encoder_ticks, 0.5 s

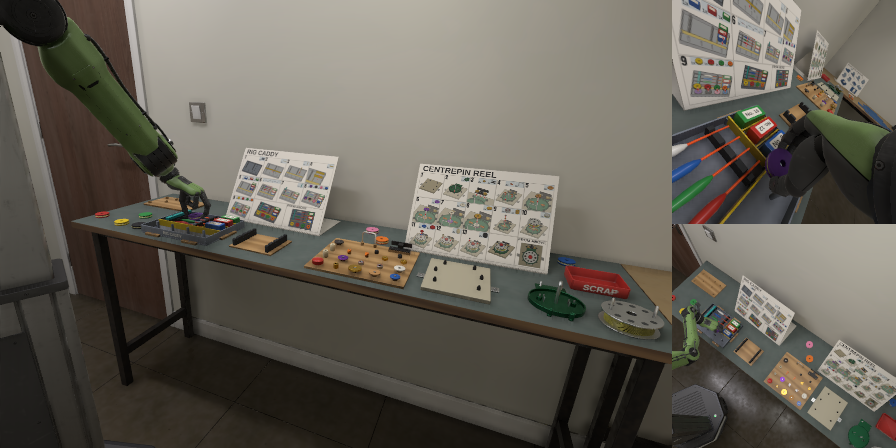R joints 9 34 73 -106 120, 352 -516 76, -3 -4 -100, -68 -73 5, 40, tips 15 19 124, 24 74 125, 6 75 125, -10 44 55. Torso joints 845. Base. Camera -854 -129 455, 72 -61 -32, -64 -77 3
2150,2437,2880,836,3418,40,15,19,124,24,74,125,6,75,125,-10,44,55,845,0,0,2048

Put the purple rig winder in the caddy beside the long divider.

2146,2438,2883,837,3420,25,17,37,121,23,65,123,6,66,122,-10,44,55,845,0,0,2167
